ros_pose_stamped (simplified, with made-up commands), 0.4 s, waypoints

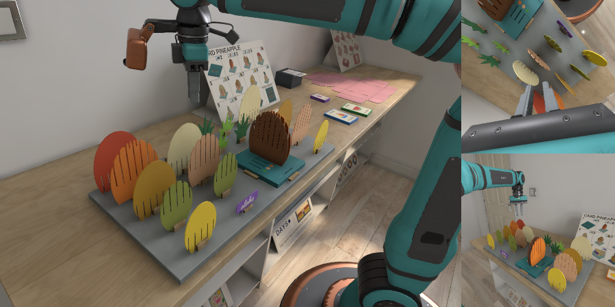R 491 366 274, 0 -1 -100, -96 28 -1, 20. Camera -91 628 520, 71 -46 -53, -51 -86 6
pose: {position: {x: 0.4905, y: 0.3658, z: 0.2743}, orientation: {x: 0.602, y: -0.799, z: 0.003, w: 0.000}}
gripper: {position: 0.0200}

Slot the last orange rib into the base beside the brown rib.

pose: {position: {x: 0.4929, y: 0.5107, z: 0.2274}, orientation: {x: 0.792, y: -0.610, z: -0.001, w: -0.003}}
